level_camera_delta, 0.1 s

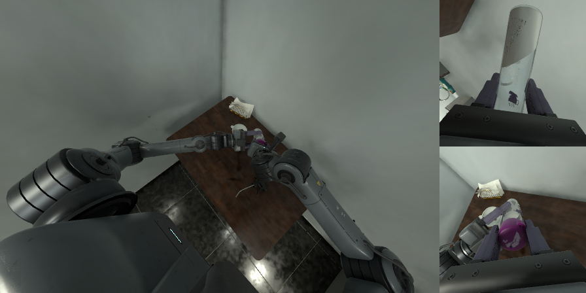R 172 579 235, 19 73 65, 91 12 -39, 47. L 188 643 290, 99 5 11, -5 -66 75, 49. Base. Camera 1698, 0 93 36, 100 0 0

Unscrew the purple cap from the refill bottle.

R498500500491461466490 L501499500501504505490
